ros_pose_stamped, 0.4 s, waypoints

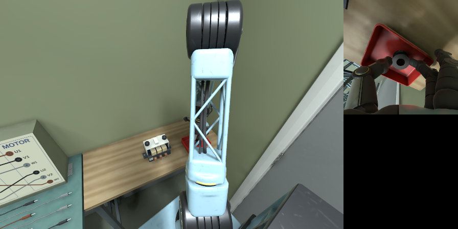R 406 -340 892, 0 -1 -100, 31 -95 1, 40, tips 0 -33 175, 30 95 176, 0 30 177, -30 98 175. Camera 8 153 1648, 61 -44 -66, -59 -81 0
pose: {position: {x: 0.4057, y: -0.3398, z: 0.8916}, orientation: {x: 0.988, y: 0.156, z: 0.000, w: 0.004}}
gripper: {position: 0.0398}
thumb: {thumb_x: 0.0000, thumb_y: -0.0330, thumb_z: 0.1751}
index: {index_x: 0.0303, index_y: 0.0946, index_z: 0.1762}
middle: {middle_x: 0.0000, middle_y: 0.0301, middle_z: 0.1772}
ring: {ring_x: -0.0303, ring_y: 0.0984, ring_z: 0.1752}

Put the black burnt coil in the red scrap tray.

pose: {position: {x: 0.4053, y: -0.3398, z: 0.8889}, orientation: {x: 0.988, y: 0.156, z: 0.001, w: 0.004}}
gripper: {position: 0.0376}
thumb: {thumb_x: 0.0000, thumb_y: -0.0338, thumb_z: 0.1750}
index: {index_x: 0.0303, index_y: 0.0954, index_z: 0.1763}
middle: {middle_x: 0.0000, middle_y: 0.0302, middle_z: 0.1771}
ring: {ring_x: -0.0303, ring_y: 0.0981, ring_z: 0.1754}
